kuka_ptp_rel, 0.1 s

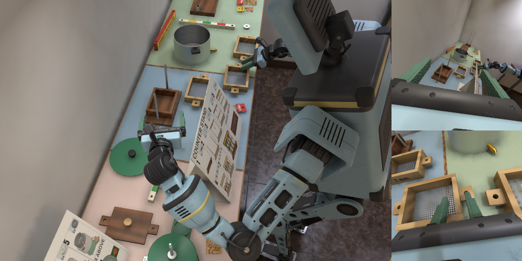R joints 12 52 -2 112 -131 37 1, 499 -388 46, 75 25 -61, 31 -95 0, 36. L joints 44 59 10 106 -58 63 -38, 504 342 394, 50 -85 -13, -85 -51 8, 110. Torso joints 426. Base. Camera 77 925 1220, 29 -55 -78, -89 -46 -1

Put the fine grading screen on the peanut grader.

R: PTP_REL {A1 0.07, A2 -0.17, A3 -0.22, A4 -0.34, A5 0.00, A6 -0.27, A7 -0.27}
